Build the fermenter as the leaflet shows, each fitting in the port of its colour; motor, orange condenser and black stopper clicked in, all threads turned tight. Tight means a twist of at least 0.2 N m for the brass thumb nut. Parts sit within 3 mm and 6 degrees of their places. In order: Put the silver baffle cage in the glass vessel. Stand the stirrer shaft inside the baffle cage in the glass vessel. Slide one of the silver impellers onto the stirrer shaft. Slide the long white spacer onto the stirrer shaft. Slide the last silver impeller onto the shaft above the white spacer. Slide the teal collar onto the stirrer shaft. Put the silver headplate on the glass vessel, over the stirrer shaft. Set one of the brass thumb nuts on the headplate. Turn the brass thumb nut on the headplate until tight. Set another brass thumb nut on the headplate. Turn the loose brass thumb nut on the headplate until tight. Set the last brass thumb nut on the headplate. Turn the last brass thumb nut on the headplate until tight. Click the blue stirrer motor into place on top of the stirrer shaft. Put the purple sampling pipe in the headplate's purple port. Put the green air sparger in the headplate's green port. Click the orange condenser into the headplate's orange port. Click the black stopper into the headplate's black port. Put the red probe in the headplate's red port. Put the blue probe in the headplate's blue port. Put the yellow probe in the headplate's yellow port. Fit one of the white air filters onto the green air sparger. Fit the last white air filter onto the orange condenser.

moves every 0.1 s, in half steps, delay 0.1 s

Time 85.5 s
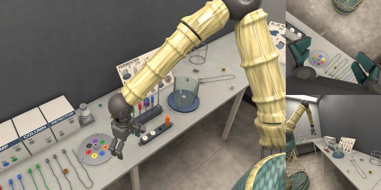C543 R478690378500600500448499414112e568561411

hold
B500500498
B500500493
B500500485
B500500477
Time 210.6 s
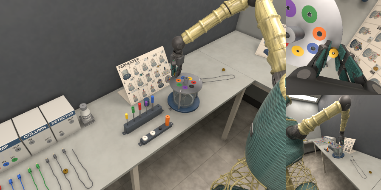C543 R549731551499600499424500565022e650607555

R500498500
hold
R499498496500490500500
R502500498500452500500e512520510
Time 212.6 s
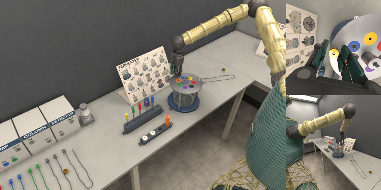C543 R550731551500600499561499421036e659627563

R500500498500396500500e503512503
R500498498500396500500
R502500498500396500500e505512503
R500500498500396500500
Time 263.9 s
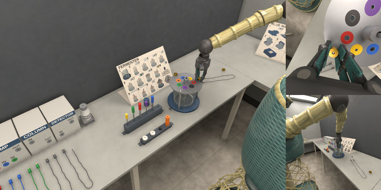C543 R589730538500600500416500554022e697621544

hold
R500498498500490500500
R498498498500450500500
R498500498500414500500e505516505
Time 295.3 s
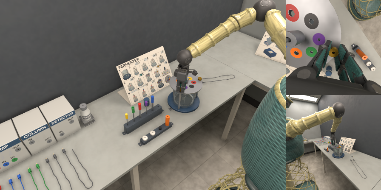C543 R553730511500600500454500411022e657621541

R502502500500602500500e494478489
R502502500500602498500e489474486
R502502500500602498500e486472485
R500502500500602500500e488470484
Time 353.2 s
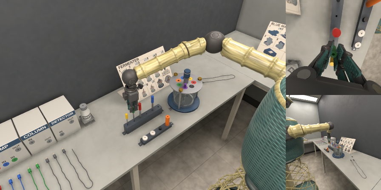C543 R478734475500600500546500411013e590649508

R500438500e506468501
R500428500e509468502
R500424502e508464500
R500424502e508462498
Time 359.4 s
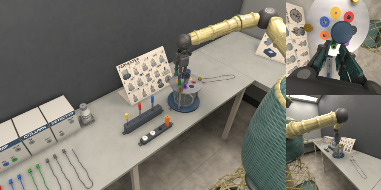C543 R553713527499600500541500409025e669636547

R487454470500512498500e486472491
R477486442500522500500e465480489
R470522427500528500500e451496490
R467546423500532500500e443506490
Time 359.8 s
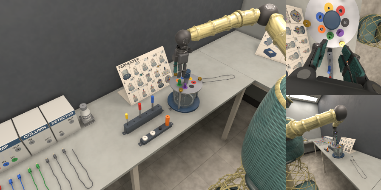C543 R549705518500600500530500405042e666630545

R468560421500532500500e438512489
R470562421500530500500e436516487
R468560419500530500500e433520486
R468560419500530500500e431522482
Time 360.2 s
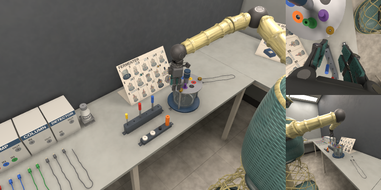C543 R542718501500600500507500400042e652632543

R470560421500530500500e430524480
R471560422500530500500
R472556426498530500500
R473550434498526502500e442526478
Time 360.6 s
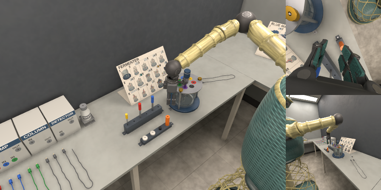C543 R535732484501600500483500401042e636637539

R481540449500520502500e455522481
R486528464500514500500e468514486
R494512483
R499502494
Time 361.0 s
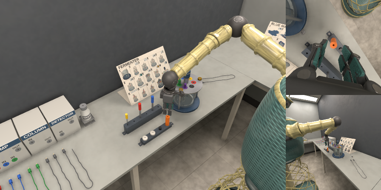C543 R530739474501600500470500405042e626641534

hold
hold
R500516502
R498536502500502502500
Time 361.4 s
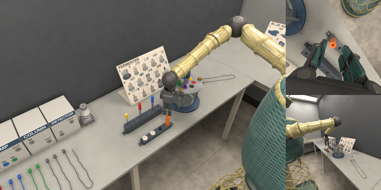C543 R530740474500600500470500405042e625641534

R498550502e495534503
R500554502
R500548502
R500538500
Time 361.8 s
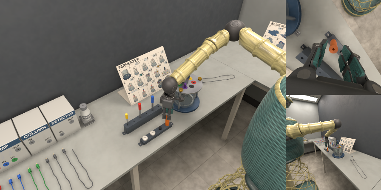C543 R530751475500600500469500405042e624647534

R500530500e498520500
R502526500e500520502
R502514500
R500502500
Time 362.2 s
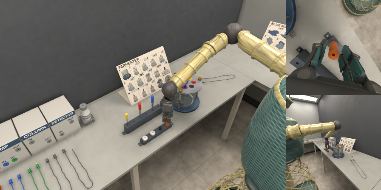C543 R531757475500600500469500405042e622651534

hold
R500500498500500500460
R500500500500500500460
R500500500500500500460
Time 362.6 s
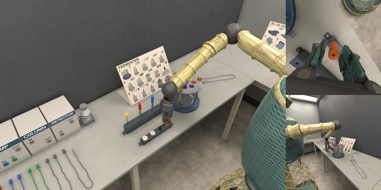C543 R530758475500600500469500405039e622651534

R500500500500500500469
hold
hold
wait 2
R500478500
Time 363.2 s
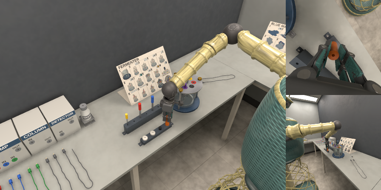C543 R531758475500600500469500405022e622651534

R500454502e511474504
R503434514e523468509
R506424529e533456511
R510420545500502500500e544454515
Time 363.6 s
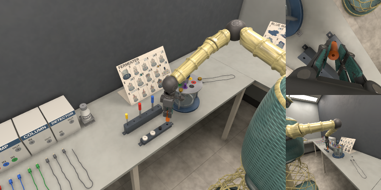C543 R531747477499600500469500405022e625647535

R515422558500504498500e553460519
R517424566e555464519
R517428568500502500500e557464516
R517430570500504500500e556466514
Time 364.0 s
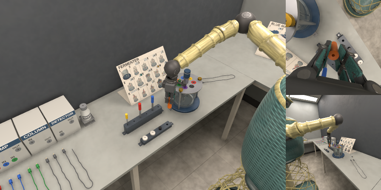C543 R535730490500600500467500406022e636637539

R517430570e552468511
R518432572500504498500e549472510
R516434574e547474508
R519440578502504500500e547480508
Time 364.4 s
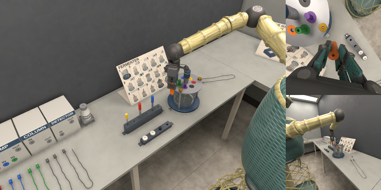C543 R539714506500600499464499407022e649630542

R520446580502504500500e547484508
R521460586500504500500e545490509
R522478591500504500500e543498509
R521502586502504500500e533510509
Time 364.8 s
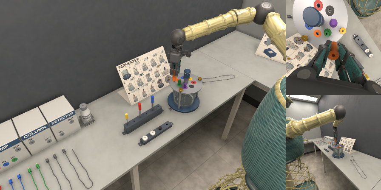C543 R544704524500600499462499408022e659627543

R519520576e523518509
R512526557502502500500e516520509
R508522535
R503512516
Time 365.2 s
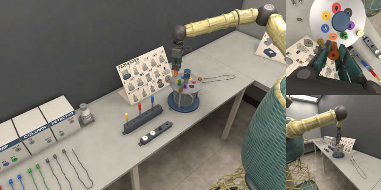C543 R548708539500600500460500408022e666631545

hold
R500498498
hold
R502500498
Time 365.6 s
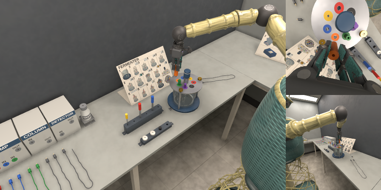C543 R548709540500600500460500408022e666631546

R511506494
R522512489
R524518489
R519522492
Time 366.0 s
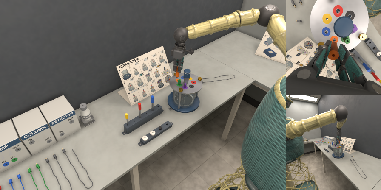C543 R551711539500600500460500408022e668631546

R509524494
R502522498
R498520498e497514503
R500520498e495518503
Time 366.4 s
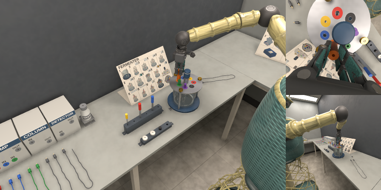C543 R553716538500600500460500408022e670633547

R500522498
R500522500
R500522498
R500528500
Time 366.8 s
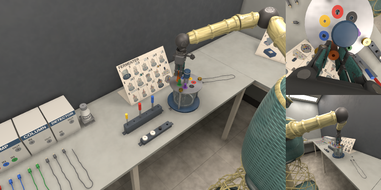C543 R553719538500600500460500408022e669635547

R500530500
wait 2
R500516500
R500502500e498504500
R500498500
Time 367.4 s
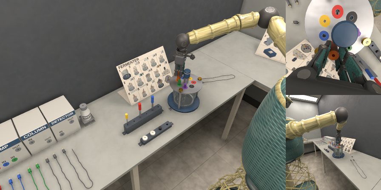C543 R553719538500600500460500408022e669635547

R500496500
hold
R498494498
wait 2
R500496500500500498511
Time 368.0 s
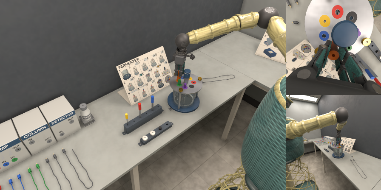C543 R553719538500600500460500408022e669635547

hold
R500496498
R500500498
R500490500
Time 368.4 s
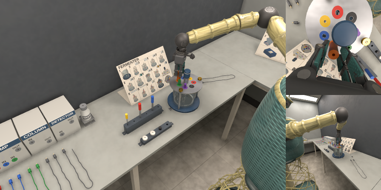C543 R553718538501600500460500408033e669635547

R500470500
R500448498e507480496
R500434498e509478496
R493434487500502500503
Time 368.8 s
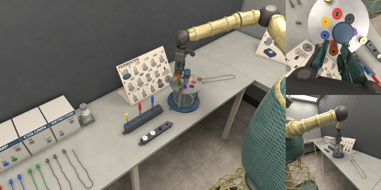C543 R553712538501600500460500408033e670632546

R484444463
R472470439500502500500e467480489
R464508422500504500500e455496491
R464540418e445508492
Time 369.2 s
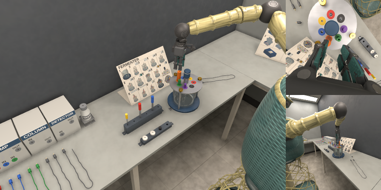C543 R550700531500600500459500409036e667626544

R466554421500502500500e445514492
R467558425500504500500e445518492
R468560427e441522491
R467562425498502500500e443524490
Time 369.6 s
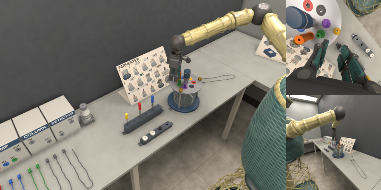C543 R542711513501600500456501410036e654628542

R470564427498502502500e440526487
R470564427500504502500e439526485
R470562427e436528481
R468562427500502500500e436530479
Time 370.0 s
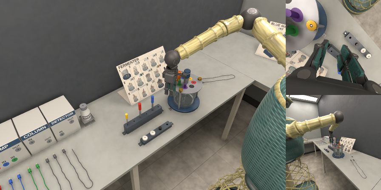C543 R534725497500600500454500411036e641634540

R468562427500504500500e436534477
R470562429e437532475
R470564427498502500500e437536473
R470560431e438536471
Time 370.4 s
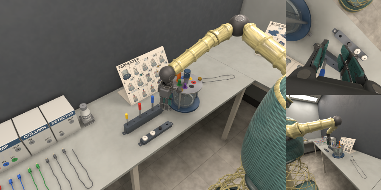C543 R527739482501600500452501412036e626641534

R472556437500504502500e445536471
R476544448
R485532460
R491518475
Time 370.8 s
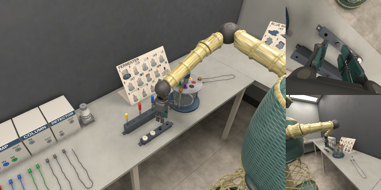C543 R521752468500600500451500413036e613648528

R496508491
hold
hold
hold
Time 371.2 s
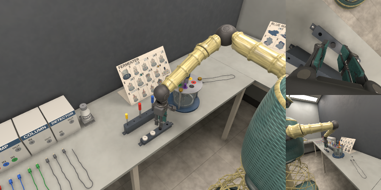C543 R519754465500600500451500413036e610649526

R498518500
R498536502e496530501
R498550502
R498552502
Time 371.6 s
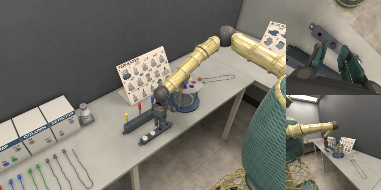C543 R519758465500600500451500413036e610652526

R498544500
R500530500
R500514500
R500504498
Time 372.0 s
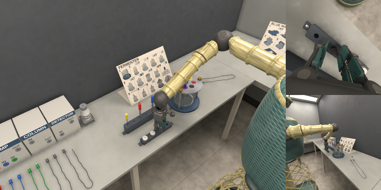C543 R519768466500600500451500413036e608657525

hold
R500500498498500500464
Re502508502
hold
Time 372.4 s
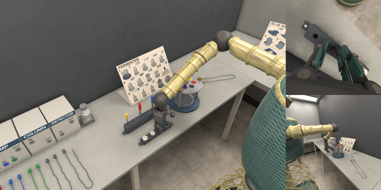C543 R519768465500600500451500413033e608658525

hold
R500498500
hold
hold
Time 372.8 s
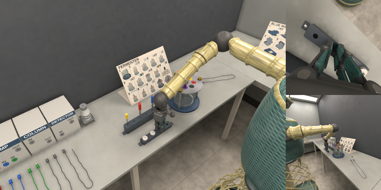C543 R519768465500600499451499413015e608658526

hold
R500486500
R502468502
R510446510502502500500
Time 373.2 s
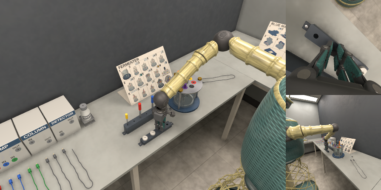C543 R519766465500600499451499413015e608658526

R521432522502506498500e531452518
R535424537500508498500e552452532
R546426551498510500500e568452538
R552426558500512500500e576452539
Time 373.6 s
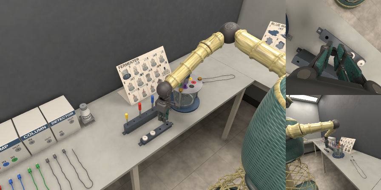C543 R525751471500600500447500415015e615647530

R554430558500514498500e577454534
R554432558500512498500e578454530
R554432560500512498500e582456527
R554432562500514498500e583458525
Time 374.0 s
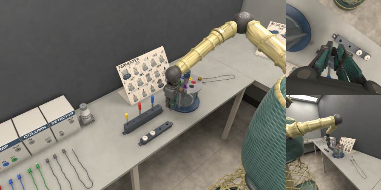C543 R537736484499600499439499421015e633637537

R554430562502514498500e582460521
R554430560502512498500e583460517
R554432558500512498500e585466514
R554432560500512498500e587468512
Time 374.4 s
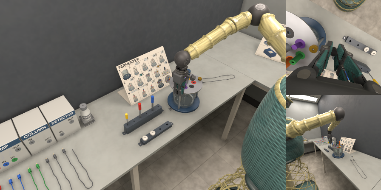C543 R549720497500600500431499427015e652628542

R556432561500512498500e586470508
R556434561502514500500e585474506
R555438564502514500500e582478502
R557452565500514498500e582486502
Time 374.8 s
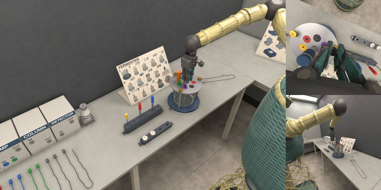C543 R562706511499600500424499435015e672622544

R556474561500514498500e574496502
R540504544e546504502
R519530522502504498500e518516506
R504528507
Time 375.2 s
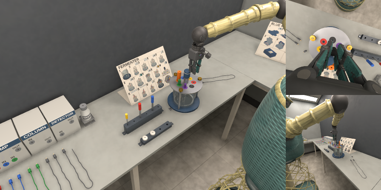C543 R573702522500600500419499441015e687620544

R498512500
hold
R502500498
hold
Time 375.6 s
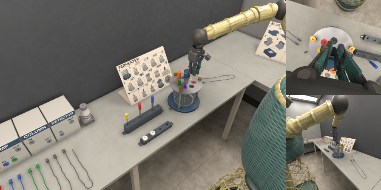C543 R573705522500600500419500441015e687622545

hold
hold
hold
R500520498500500502500
R500542498503500503500
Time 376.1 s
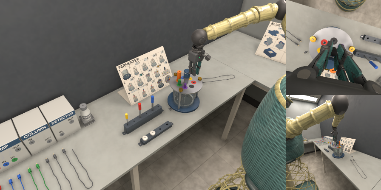C543 R573705522500600500419500441015e687622545

R500554498e495522507
R499554496502500502500e493526508
R499550496502500502500e491522506
R500546498502500502500e493518506
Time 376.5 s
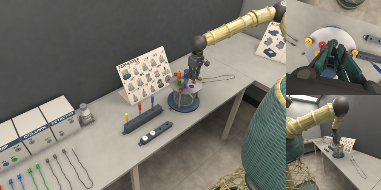C543 R573716522499600502419500441015e686627546

R500542498502500502500e493520506
R500538498
R500532500
R500526500
